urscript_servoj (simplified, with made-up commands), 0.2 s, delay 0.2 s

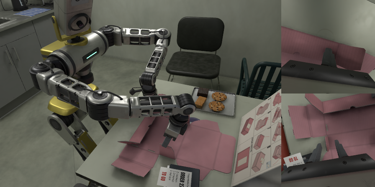R joints 85 12 -93 47 -82 99 -150, 525 -121 851, -31 -3 -95, -9 100 0, 44. L joints 86 29 -110 113 -103 72 -88, 358 79 783, 2 0 -100, -9 100 0, 0. Torso joints 356. Base. Camera 737 -702 1521, -39 72 -58, 89 45 -6
right: servoj([1.4798, 0.2082, -1.6221, 0.8175, -1.4295, 1.7297, -2.6164])
right: rq_move(154)
left: servoj([1.5071, 0.5008, -1.9155, 1.9657, -1.7927, 1.2498, -1.5399])
left: rq_move(255)
set_torso([0.356])
set_base([0.000, 0.000, 0.0000])

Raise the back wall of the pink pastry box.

right: servoj([1.4789, 0.2026, -1.6225, 0.8060, -1.4296, 1.7313, -2.6222])
left: servoj([1.4871, 0.4922, -1.9260, 1.9446, -1.7958, 1.2369, -1.5488])
set_base([0.000, 0.000, 0.0001])
